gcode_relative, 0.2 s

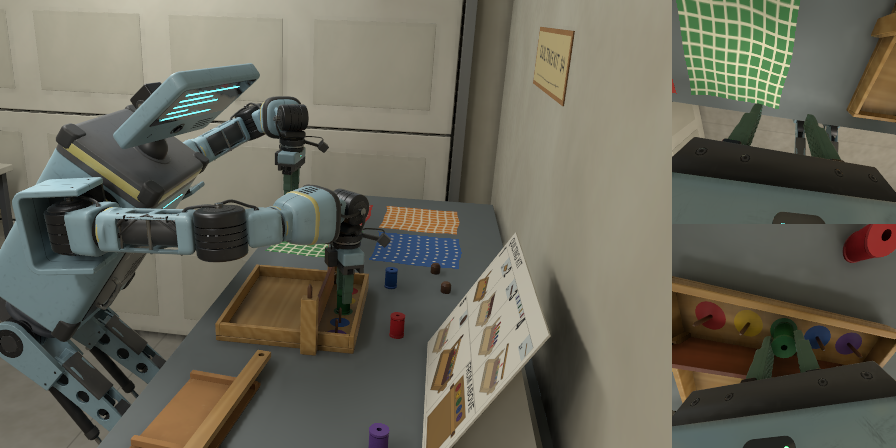R 619 -88 55, 0 0 -100, 43 -90 0, 29. L 422 274 182, -1 0 -100, -9 -100 0, 59. Base. Camera 756 -1381 662, -12 94 -32, 99 13 3

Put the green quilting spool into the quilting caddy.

T1 G91 G1 X0.0 Y0.0 Z0.0 A0.0 B0.0 C0.0 S40.6
